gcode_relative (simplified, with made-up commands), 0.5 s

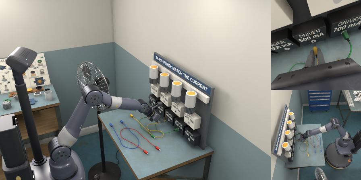R 736 5 931, 70 0 -71, 0 -100 0, 12. Base. Camera -15 -1159 1901, 38 80 -47, 90 -43 -1

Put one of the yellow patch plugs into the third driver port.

G91 G1 X2.3 Y-1.0 Z-0.1 A0.0 B0.0 C0.0 S0.0
